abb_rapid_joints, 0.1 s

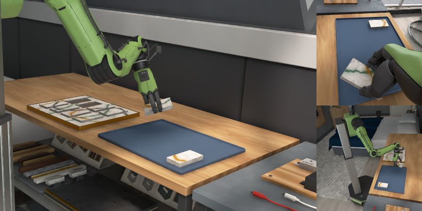R joints 11 25 89 -113 159, 428 -420 95, 38 -21 -90, -88 -37 -28, 49, tips 15 14 124, 24 78 126, 6 78 125, -10 42 56. Torso joints 823. Base. Camera -1096 -749 518, 94 20 -26, 22 -97 5
MoveAbsJ [11.3,25.0,89.4,-113.1,158.6], vmax, fine, tool0;
g_MoveTo 49.4;
Set_thumb [15.0,13.9,124.5];
Set_index [23.8,78.3,125.5];
Set_middle [5.8,78.3,125.1];
Set_ring [-9.9,42.2,56.4];
Set_torso [823.1];
Set_base [0.0,0.0,0.0];

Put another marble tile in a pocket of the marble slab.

MoveAbsJ [11.4,24.9,89.4,-113.3,158.6], vmax, fine, tool0;
g_MoveTo 34.7;
Set_thumb [19.1,58.0,109.4];
Set_index [21.6,53.5,119.6];
Set_middle [5.2,55.4,117.2];
Set_ring [-9.9,41.5,56.9];
Set_base [2.1,0.1,4.9];
